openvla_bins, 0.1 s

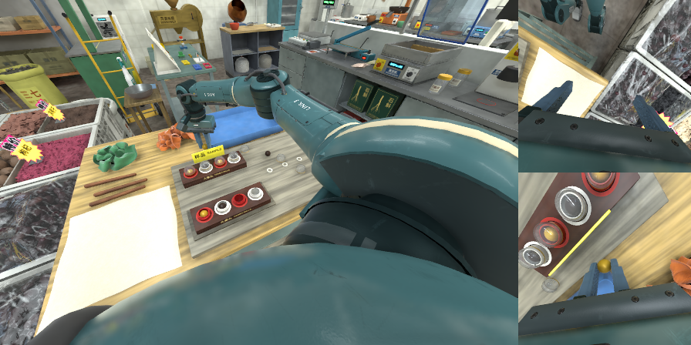R -217 -110 692, 1 68 73, -100 -4 5, 23. L -392 215 158, 0 68 73, -68 54 -50, 110. Base. Head -47 47. Camera 507, 0 -68 -73

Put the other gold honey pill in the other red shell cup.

133 129 114 128 128 128 50 128 128 128 128 128 128 255 128 128 128 128 128
